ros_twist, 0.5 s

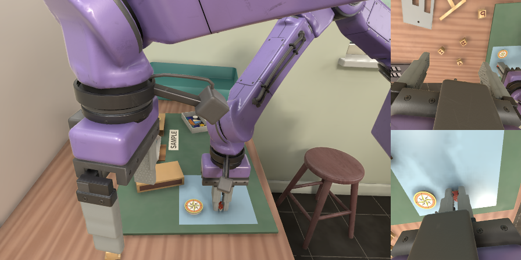R 478 49 23, 0 0 -100, -97 -24 0, 11. L 580 280 231, 0 0 -100, 0 -100 0, 94. Base. Camera 473 488 466, 14 -85 -51, -98 -18 5

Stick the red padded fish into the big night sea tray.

right_twist: {linear: {x: 0.020, y: -0.060, z: 0.064}, angular: {x: 0.00, y: 0.00, z: 0.61}}
right_gripper: {position: 0.010}
left_twist: {linear: {x: 0.000, y: 0.000, z: 0.000}, angular: {x: 0.00, y: 0.00, z: 0.00}}
left_gripper: {position: 0.094}
cmd_vel: {linear: {x: 0.000, y: 0.000}, angular: {z: 0.000}}
